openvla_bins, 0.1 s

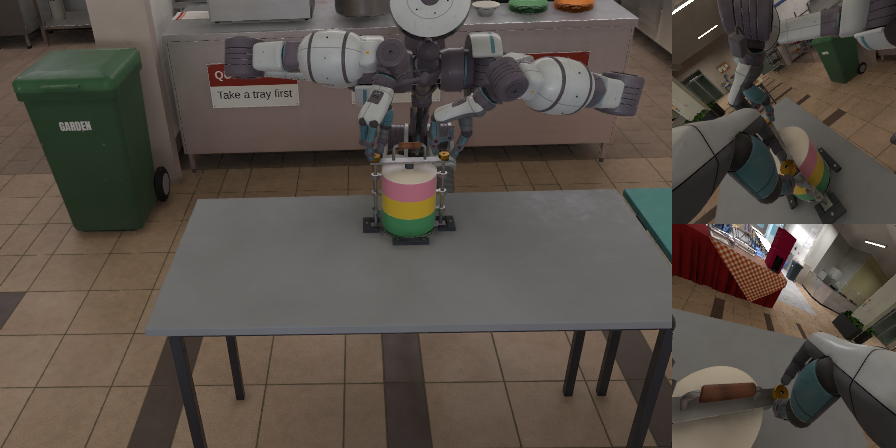R 106 -195 1756, 1 87 50, -57 42 -71, 13, tips 21 35 153, 23 82 155, 9 55 78. L 292 -197 1746, -6 83 55, 98 15 -12, 14, tips 22 -35 153, 23 -83 155, 9 -56 78. Camera 1001, -4 -85 -53

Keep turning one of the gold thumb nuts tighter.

127 127 127 126 101 111 33 128 128 128 128 128 128 128 128 128 127 128 128 127 103 111 34 128 128 128 128 128 128 128 128 128
